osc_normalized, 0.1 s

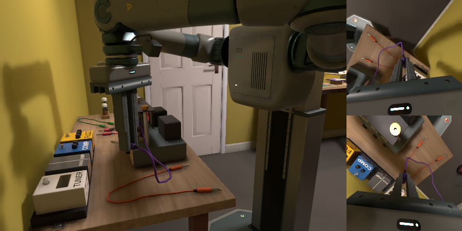R 613 6 188, 0 0 -100, -40 91 0, 13. L 654 162 188, 0 0 -100, 86 51 0, 13. Base. Camera 797 628 377, -46 -85 -26, -87 49 -3

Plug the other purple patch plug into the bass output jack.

[0.052, -0.039, -0.127, 0.001, 0.002, -0.217, 1.00, 0.015, -0.013, -0.118, 0.002, 0.000, 0.259, 1.00, 0.000, 0.000, 0.000]
